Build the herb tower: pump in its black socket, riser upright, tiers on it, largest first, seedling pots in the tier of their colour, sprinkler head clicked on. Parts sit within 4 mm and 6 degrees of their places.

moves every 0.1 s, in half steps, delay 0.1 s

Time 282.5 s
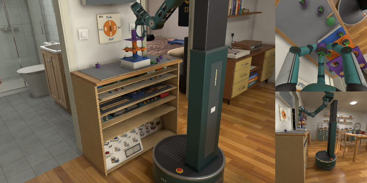C521 R511558730503600501454502411033t500477652i522512653m477513652e538530667

R442420451499484504500
R450452456498486506500
R459486464498488506500t500508497i490493496m509495497
R477518477497492503500t500507497i491494496m507496497
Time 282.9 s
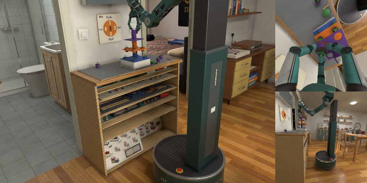C521 R499544720501600500464500407033t500477652i522512653m477513652e530526666

R491530492i491494496
R500524500i491494496
Ri491494496
R500502500
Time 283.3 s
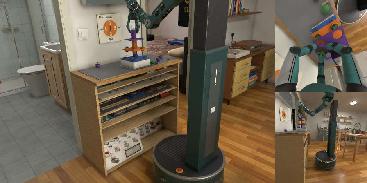C521 R497549718500600499466499406033t500477652i522513653m477513652e530528663

hold
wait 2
R502510501
R502522501500498500500
R503530500
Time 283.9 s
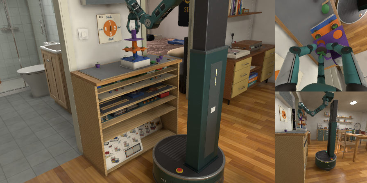C521 R497550718500600499466499406033t500477652i522513653m477513652e531529662

R503528500
R500526500
R500522500
R500516500
